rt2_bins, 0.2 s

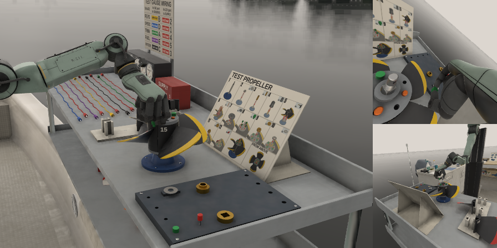R 723 -110 1056, 3 -6 -100, 38 -92 7, 3, tips 22 40 128, 24 69 130, 8 54 76, -13 52 68. Base. Camera 286 -1185 1466, 43 84 -33, 89 -45 1

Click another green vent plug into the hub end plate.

0 137 160 140 128 128 99 255 128 128 128 128 128 128 128 128 128 128 128 128 128 128 128
